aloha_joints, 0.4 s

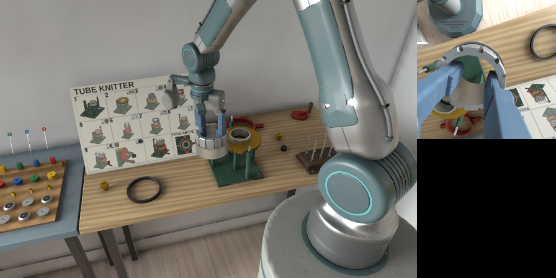R joints -41 25 116 2 42 57, 377 309 183, -5 -1 -100, 30 95 -3, 39. Torso joints 187. Base. Camera -371 258 727, 80 4 -60, 4 -100 -3
[-0.716, 0.429, 2.024, 0.029, 0.731, 1.002, 0.43, 0.187, 0.000, 0.000, 0.000]

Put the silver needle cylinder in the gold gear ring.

[-0.510, 0.419, 1.982, 0.006, 0.762, 0.740, 0.87, 0.187, 0.000, 0.000, 0.000]
